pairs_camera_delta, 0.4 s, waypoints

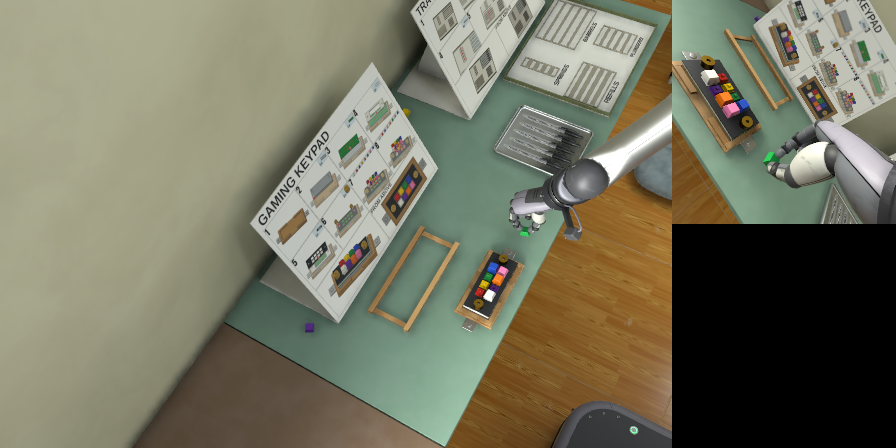R 372 7 1412, 20 54 82, -91 -21 36, 2, tips 13 30 104, 13 52 105, 6 38 53, -8 35 48. Base. Camera 1312, -10 -52 -85

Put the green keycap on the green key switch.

position x=-67 y=+59 z=-26 rotation rx=-2.0 ry=+10.0 rz=+5.0 grip=-2 thumb thumb_x=+1 thumb_y=+8 thumb_z=-3 index index_x=+1 index_y=-8 index_z=-2 middle middle_x=+0 middle_y=+0 middle_z=+0 ring ring_x=+0 ring_y=+1 ring_z=-1 | base forward=+0 left=+0 turn_left=+0.0
